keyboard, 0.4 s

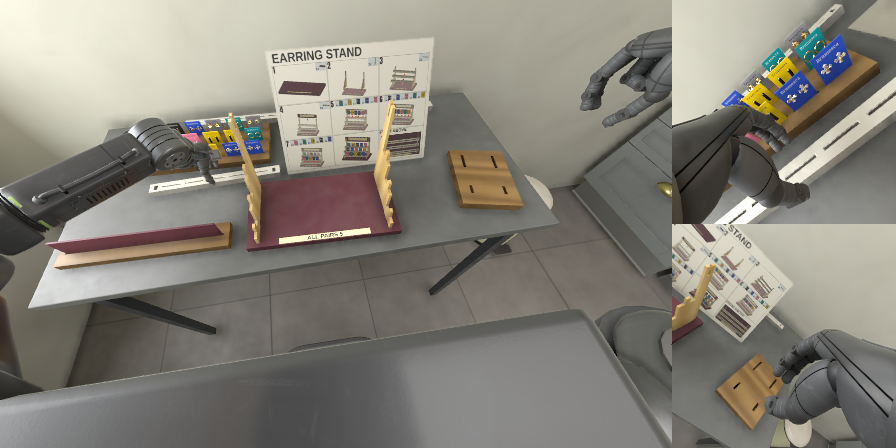R 351 201 294, 0 100 0, -15 0 99, 22, tips 13 22 104, 19 56 105, 6 57 105, -8 34 56, -18 32 50. L -321 480 442, 0 100 0, 21 0 -98, 46, tips 13 -10 104, 20 -69 105, 5 -69 105, -8 -33 56, -18 -33 50. Base. Camera 1299, 0 86 51, 100 0 0

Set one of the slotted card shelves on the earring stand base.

L> f20 s1 x1
